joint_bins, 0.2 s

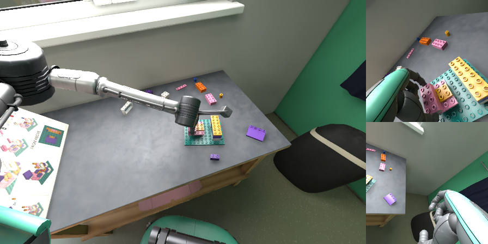R joints 62 113 -17 138 103 -71 40, 380 -298 356, 1 0 -100, 100 0 1, 28, tips 16 17 107, 16 76 108, 7 43 74, -10 40 66, -22 40 59. L joints 104 34 -115 114 43 -75 107, 505 72 56, 0 0 -100, -98 -21 0, 38, tips 15 -12 124, 15 -84 125, 7 -45 63, -10 -43 56, -22 -42 51. Torso joints 172. Base. Head 12 40. Camera 175 18 507, 59 16 -79, 20 -98 -5

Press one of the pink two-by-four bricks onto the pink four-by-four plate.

128 128 128 128 128 128 128 74 128 128 128 128 128 128 128 128 128 128 128 128 128 128 128 127 127 128 127 127 128 128 60 128 128 128 128 128 128 128 128 128 128 128 128 128 128 128 128 128 128 128 128 128
